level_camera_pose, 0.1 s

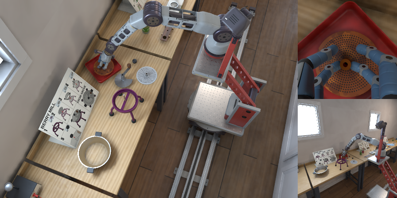R -380 1666 1060, -45 89 -6, 0 7 100, 33, tips 19 -24 147, 18 25 147, -18 12 143, -18 -19 147. Base. Camera 1703, -2 91 42, 100 2 0
R405917515455589494500507600033t500500500i500500500m500500500r500500500 B500500500

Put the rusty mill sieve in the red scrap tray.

R405918515455589494500507600032m500487494r500512495
